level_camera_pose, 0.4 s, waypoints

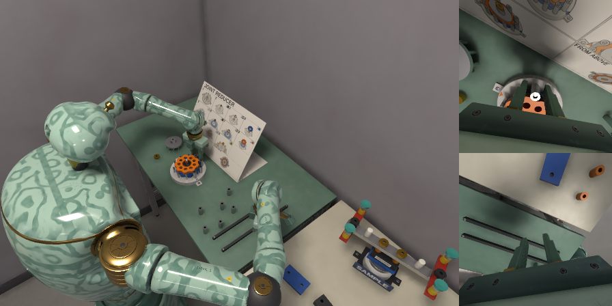R 106 887 507, 0 100 0, -30 0 -95, 30. L -154 953 935, -1 100 0, 82 1 -58, 33. Base. Camera 1002, 0 71 71, 100 0 0
R527722377500600500470500405030 L461738484499600500582501442033 B500500500

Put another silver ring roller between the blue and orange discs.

L462732483499600500582501442033
